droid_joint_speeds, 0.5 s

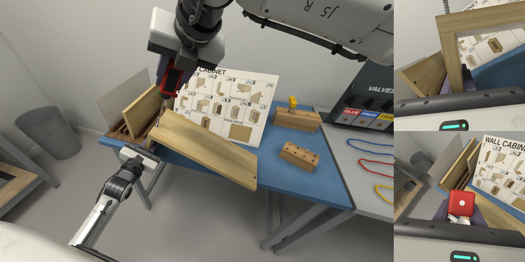R joints 108 -3 -79 78 -94 68 -118, 486 220 325, 36 54 -76, 47 -81 -35, 42. L joints -17 12 6 113 0 -6 -10, 538 326 72, 100 4 1, 4 -92 -39, 16. Torso joints 395. Base. Camera 149 27 502, 70 24 -68, 33 -94 0

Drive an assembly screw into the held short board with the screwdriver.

[-0.03, -0.01, -0.03, 0.02, -0.03, -0.03, 0.02, 0.75, 0.00, 0.00, 0.00, 0.00, 0.00, 0.00, 0.00, 1.00, 0.000, 0.000, 0.000, 0.000]
